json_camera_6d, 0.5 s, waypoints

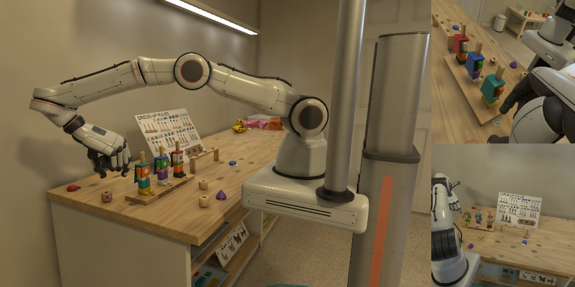R -344 98 940, -2 89 46, 99 -3 11, 27, tips 21 33 176, 22 100 178, 9 62 105, -14 58 91, -30 56 84. Base. Camera 415, 0 -98 -21
{"arm": {"position": [-0.344, 0.098, 0.940], "rotation": [-0.113, -0.464, 0.879, 0.993, -0.034, 0.109], "gripper": 0.027, "thumb": [0.021, 0.033, 0.176], "index": [0.022, 0.100, 0.178], "middle": [0.009, 0.062, 0.105], "ring": [-0.014, 0.058, 0.091], "little": [-0.030, 0.056, 0.084]}, "base": [0.000, 0.000, 0.000]}

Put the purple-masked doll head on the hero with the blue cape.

{"arm": {"position": [-0.378, 0.142, 0.950], "rotation": [-0.416, -0.392, 0.821, 0.905, -0.093, 0.414], "gripper": 0.027, "thumb": [0.021, 0.032, 0.176], "index": [0.022, 0.099, 0.178], "middle": [0.009, 0.062, 0.105], "ring": [-0.014, 0.057, 0.094], "little": [-0.030, 0.056, 0.084]}, "base": [0.000, 0.000, 0.000]}
